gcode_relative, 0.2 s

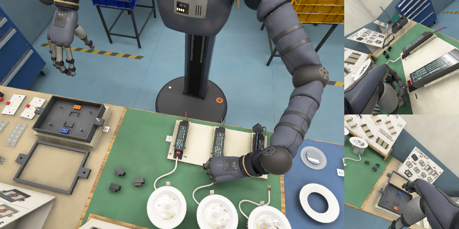R 473 -239 267, 0 0 -100, 100 0 0, 96, tips 15 -12 123, 21 106 124, 4 106 125, -13 107 122, -28 104 102. L 605 243 15, 7 -10 -99, -25 96 -11, 0, tips 17 -37 106, 19 -52 109, 7 -45 64, -10 -43 57, -22 -42 52. Camera 805 194 698, -46 -20 -86, -34 94 -4

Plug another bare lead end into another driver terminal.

T2 G91 G1 X-4.1 Y0.6 Z-1.0 A0.0 B0.0 C0.0 S0.5
T2 M100 (thumb) 0.5 -1.5 -1.5
T2 M100 (index) 0.5 1.0 -1.0
